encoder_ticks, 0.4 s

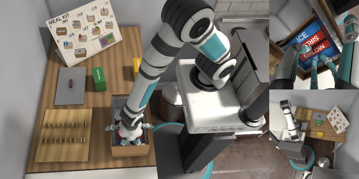R joints -27 31 133 -13 18 -51, 385 144 131, 0 -8 -100, 0 100 -8, 35, tips 0 -26 147, 108 -35 133, 15 20 146, -15 20 147, -109 -35 132. Torso joints 892. Base. Camera 421 544 1112, -6 -56 -83, -100 6 3
1746,2401,3566,1898,2250,1469,35,0,-26,147,108,-35,133,15,20,146,-15,20,147,-109,-35,132,892,0,0,2048

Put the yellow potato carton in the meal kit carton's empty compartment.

1777,2314,3597,2041,2282,1301,36,0,-26,147,111,-36,130,16,20,147,-15,21,147,-111,-36,131,892,0,0,2048
